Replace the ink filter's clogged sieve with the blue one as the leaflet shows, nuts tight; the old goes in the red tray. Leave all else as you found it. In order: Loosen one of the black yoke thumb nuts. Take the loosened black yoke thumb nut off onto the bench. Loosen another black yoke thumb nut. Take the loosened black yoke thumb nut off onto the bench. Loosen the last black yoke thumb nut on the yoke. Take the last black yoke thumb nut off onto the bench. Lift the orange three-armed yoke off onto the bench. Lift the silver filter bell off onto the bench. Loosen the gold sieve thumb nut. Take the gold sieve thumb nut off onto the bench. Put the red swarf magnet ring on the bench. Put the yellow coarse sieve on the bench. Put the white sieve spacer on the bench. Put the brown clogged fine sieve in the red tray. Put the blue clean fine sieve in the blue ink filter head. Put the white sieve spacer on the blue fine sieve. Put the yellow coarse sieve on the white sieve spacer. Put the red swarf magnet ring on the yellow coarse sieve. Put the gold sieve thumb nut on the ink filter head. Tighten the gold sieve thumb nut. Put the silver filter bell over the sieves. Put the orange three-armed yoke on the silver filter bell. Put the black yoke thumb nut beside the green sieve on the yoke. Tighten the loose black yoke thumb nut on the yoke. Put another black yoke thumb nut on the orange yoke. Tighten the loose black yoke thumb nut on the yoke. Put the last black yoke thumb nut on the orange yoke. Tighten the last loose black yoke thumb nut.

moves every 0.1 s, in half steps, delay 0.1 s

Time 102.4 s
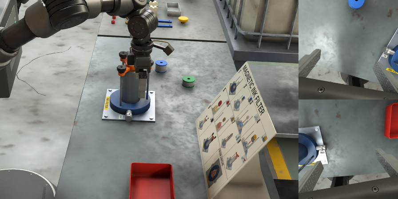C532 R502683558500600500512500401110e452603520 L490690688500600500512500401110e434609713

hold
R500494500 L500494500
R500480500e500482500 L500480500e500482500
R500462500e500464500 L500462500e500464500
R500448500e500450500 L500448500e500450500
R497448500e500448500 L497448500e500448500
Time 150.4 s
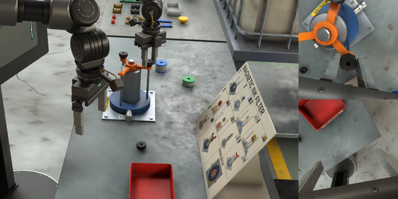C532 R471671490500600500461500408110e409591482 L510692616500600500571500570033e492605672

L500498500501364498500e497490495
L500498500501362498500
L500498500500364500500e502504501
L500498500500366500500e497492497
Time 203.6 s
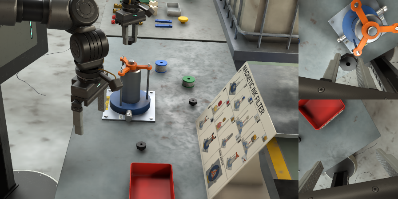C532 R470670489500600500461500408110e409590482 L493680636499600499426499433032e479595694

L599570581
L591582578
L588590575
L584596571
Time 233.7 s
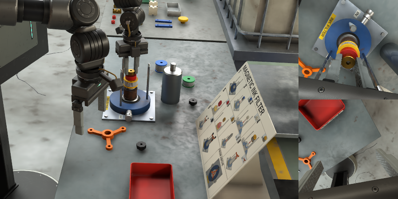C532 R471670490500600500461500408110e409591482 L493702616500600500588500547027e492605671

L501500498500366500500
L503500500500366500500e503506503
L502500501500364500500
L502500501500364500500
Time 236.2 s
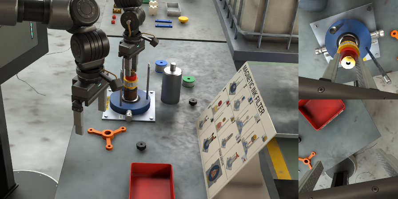C532 R471671490500600500461500408110e409591482 L493702616500600500448500414034e494611673

L500498500500630500500
L499500502500636500500e495490493
L500500500500636500500
L500500500500636500500
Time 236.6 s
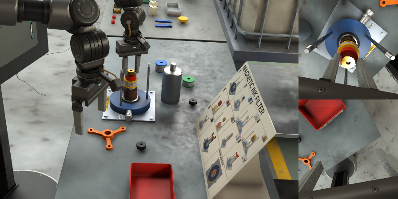C532 R471671490500600500461500408110e409591482 L493702616500600500404500474034e494609673

L500500500500636500500e497492495
L500500500500636500500
L500500500500634500500
L500500500500636500500e497492497
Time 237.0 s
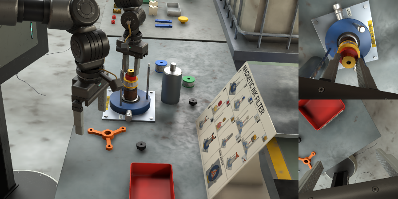C532 R471670490500600500461500408110e409590482 L493702616500600500420499559034e493607672

L500500500498634499500
L500500500498636499500
L499500502500636500500e496492499
L500500500500636500500
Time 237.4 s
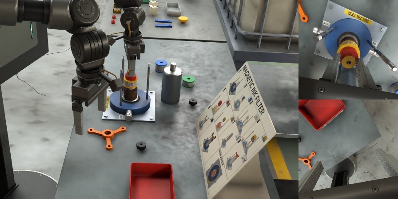C532 R471671490500600500461500408110e409591482 L493702616500600500496500600034e493606672

L500498500500636500500
L500498500500636500500e497490497
L499500502500636500500
L500500500500636500500
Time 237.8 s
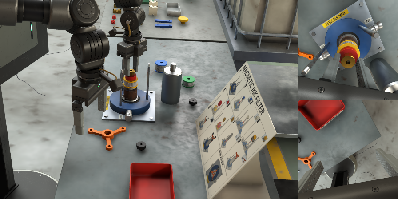C532 R471670490500600500461500408110e409591482 L493702616500600500576500565034e492605671

L500500500500636500500e496492499
L500500500500636500500
L500500500500636500500
L498498499500622500466e497492497
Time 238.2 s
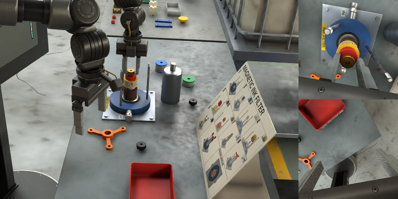C532 R471671490500600500461500408110e409591482 L493702616500600500598500481034e491603671

L500498500500576500500
hold
hold
L500500500500484500500
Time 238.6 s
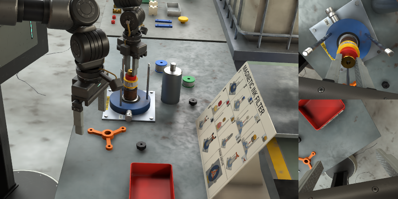C532 R471670490500600500461500408110e409590482 L493702616500600500573500432027e491602670

L500500500500440500500
L500500500500396500500e502504501
L500500500500370500500
L500500500500364500500
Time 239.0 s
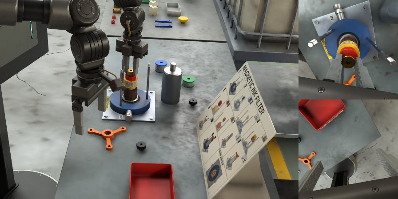C532 R471671490500600500461500408110e409590482 L493702616500600500592500460027e491603671

L500500500500364500500e503506503
L500500500500364500500
L500500500500364500500
L500500500500364500500e503506503
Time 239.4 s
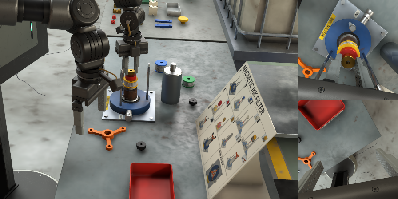C532 R471670490500600500461500408110e409590482 L493701616500600500589500546027e492604671

L500500500500364500500
L500500500500364500500
L500500500500364500500e503508503
L500500500500362500500
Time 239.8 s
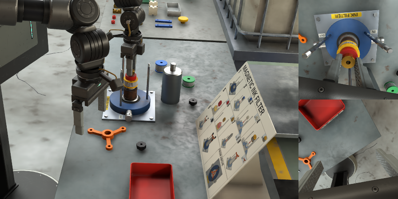C532 R471670490500600500461500408110e409590482 L493701616500600500519500598027e492606672

L500500500501364498500
L500500500500364500500e501506498
L500500500500366500500
L500500500500366500500
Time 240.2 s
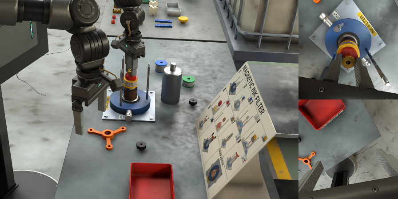C532 R471671490500600500461500408110e409590482 L493701616500600500434500575027e493607672

L500500500500366500500e503508503
L500500500500364500500
L500500500500362500500
L500500500500362500500e503506503
